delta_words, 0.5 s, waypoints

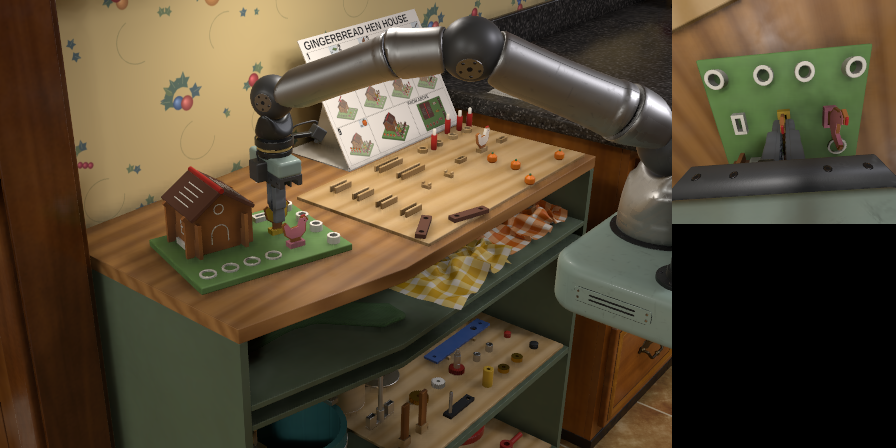R -111 698 1524, 0 100 0, 55 0 -84, 4. Base. Camera 748, 0 43 90, 100 1 0

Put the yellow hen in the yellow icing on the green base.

R down 7 away 1 ccw 1 close 4 B500500500
